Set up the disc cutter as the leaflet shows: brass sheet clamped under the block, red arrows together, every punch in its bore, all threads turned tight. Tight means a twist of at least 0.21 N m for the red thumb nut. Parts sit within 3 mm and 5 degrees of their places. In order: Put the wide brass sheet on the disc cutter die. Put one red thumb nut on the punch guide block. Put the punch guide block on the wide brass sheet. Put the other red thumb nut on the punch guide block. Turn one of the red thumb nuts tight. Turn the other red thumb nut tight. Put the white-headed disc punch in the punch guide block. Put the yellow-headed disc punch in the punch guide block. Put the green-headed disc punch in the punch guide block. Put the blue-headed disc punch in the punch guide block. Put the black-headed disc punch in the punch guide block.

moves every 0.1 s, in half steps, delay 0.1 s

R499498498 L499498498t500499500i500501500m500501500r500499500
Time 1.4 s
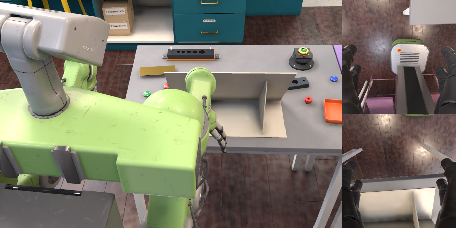C545 R506743459500600500401500513126t518426647i518574647m482574647r482426647e492708388 L420743479500600500599500486126t518574647i518426647m482426647r482574647e398708410

R499498498500486500500t500506500i500494500m500494500r500506500 L498500501t500494500i500506500m500506500r500494500
R499500498500462500500t500512500i500489500m500489500r500511500 L498500505500498500500t500488500i500512500m500512500r500488500
R499500498500434500500t500511500i500489500m500489500r500511500 L497500512500496500500t500489500i500511500m500511500r500489500
R499500498500412500500t500509499i500490499m500490499r500510499 L493498519500494500500t500491500i500511500m500511500r500489500
R499498498500396500500t500506500i500489500m500489500r500511500 L493498523502492499500t500494500i500511500m500511500r500489500
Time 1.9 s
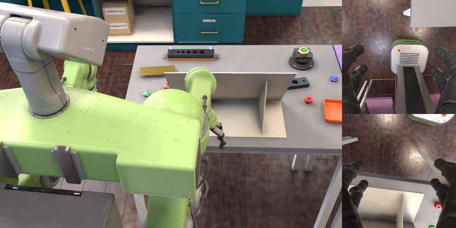C545 R506743459500600500402500480108t518438647i518562647m482562647r482438647e492707388 L420743481500600500599500488107t518561647i518439647m482439647r482561647e399708411

R499498498500390500500t500505500i500489500m500489500r500511500 L494498525502492499500t500495500i500511500m500511500r500489500
R501498497502392499500t500505500i500488500m500488500r500512500e501502502 L494498525500494500500t500495500i500511500m500511500r500489500e503490521
R501498497502396499500t500507500i500489500m500489500r500511500e501508502 L493498523500494500500t500493500i500504500m500504500r500496500e502488519
R499498498500408500500t500508500i500489500m500489500r500511500 L493498519502494499500t500492500i500504500m500504500r500496500e501494517
R499500498500424500500t500508500i500488500m500488500r500512500e501502502 L495498513502494499500t500492500i500504500m500504500r500496500e501498513
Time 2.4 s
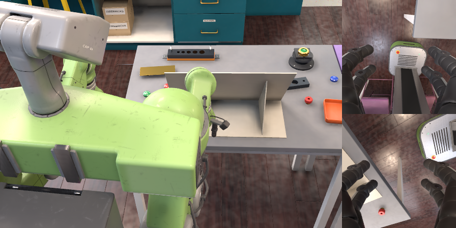C545 R506743459500600500458500409080t518448647i518545647m482545647r482455647e492707388 L418743487500600499600500495083t518551647i518452647m482452647r482548647e399706417

R499498498500452500500t500509500i500488500m500488500r500512500 L497498508t500501500i500505500m500505500r500495500e502496510
R501500497500478500500t500509500i500488500m500488500r500512500 Lt500498500i500511499m500511499r500489499e502498504
R499498498t500509500i500495500m500495500r500505500 Li500501500m500501500r500499500
Rt500511500i500495500m500495500r500505500 Lt500498500i500500499m500500499r500500499
Rt500512500 Lt500498499i500496500m500496500r500504500
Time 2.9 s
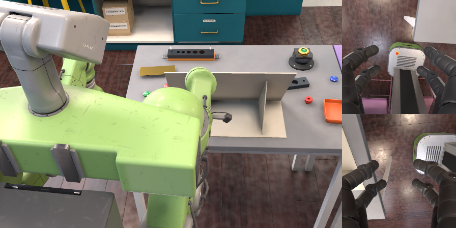C545 R506743459500600500487500401049t518465647i518530647m482530647r482470647e492707388 L418743489500600500600500497071t518546647i518459646m482459646r482541646e399706418

Rt500502499i500492498m500492498r500508498 Lt500498500
Rt500501500i500499500m500499500r500501500
R498498496t500502500i500499500m500499500r500501500 L499496498
Rt500507499i500495499m500495499r500505499 Li500499500m500499500r500501500
Rt500502500i500501500m500501500r500499500 L500498496
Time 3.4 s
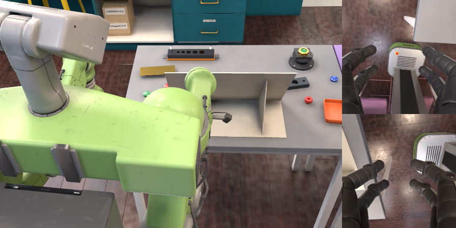C545 R506743459500600500487500401036t518472646i518525646m482525646r482476646e492707388 L418743489500600500600500497071t518544647i518457646m482457646r482543646e399705418

Rt500501500
hold
hold
B501503497
B502507493
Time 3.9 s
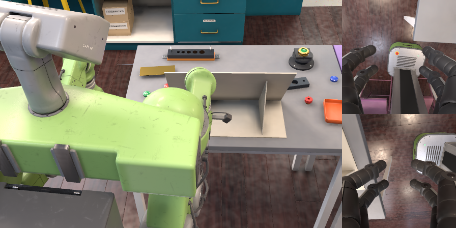C545 R506743459500600500486500401037t518473646i518526646m482526646r482474646e492707388 L418743489500600500600500496072t518544647i518456646m482456646r482544646e399705418

B503512488
B503516484
L494500501 B505521479
B506526474
B507531469
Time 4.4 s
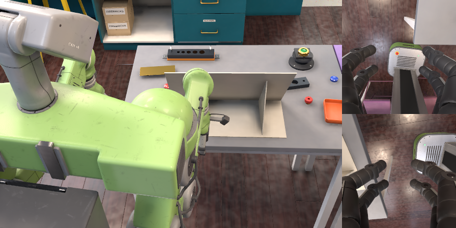C545 R503743457500600500480500402037t518473646i518526646m482526646r482474646e485707388 L417743494500600500599500490072t518544647i518456646m482456646r482544646e394705425

R497498499 B508535465
B510539461
B511543457
B512547453
B514551449
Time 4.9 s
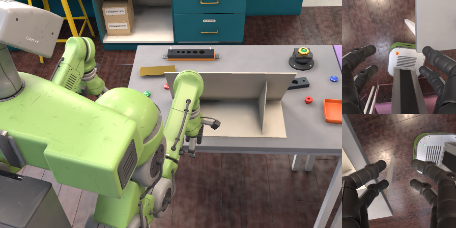C545 R496743456500600500466500406037t518473646i518526646m482526646r482474646e468707389 L416743504500600500597500476072t518544647i518456646m482456646r482544646e383705439

B515553447
B515557443
B516560440
B517562437
B518564435
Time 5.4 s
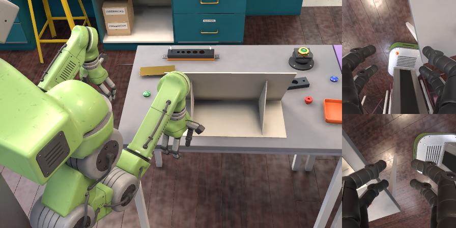C545 R486743455500600500447500415037t518473646i518526646m482526646r482474646e445707396 L418743519500600500590500456072t518544647i518456646m482456646r482544646e372705462

B518567433
B519569431
B520570429
B521571428
B521572427
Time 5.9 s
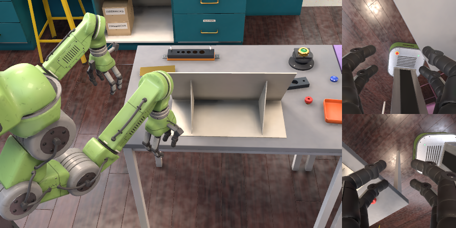C545 R474742458500600500428500431037t518473646i518526646m482526646r482474646e419707411 L423743536500600500576500435072t518544647i518456646m482456646r482544646e365705493

B520572427
B520573426
B521573427
B521572427
B520572428
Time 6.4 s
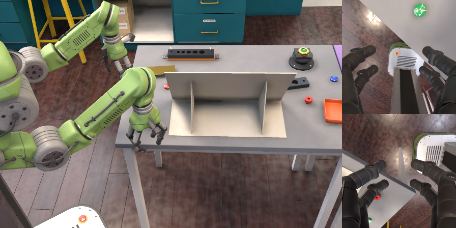C545 R462742463500600500412500452037t518473646i518526646m482526646r482474646e397707432 L434743553500600500557500418072t518544647i518456646m482456646r482544646e367705525

B520571429
B520569430
B519568431
B518566433
B517563437
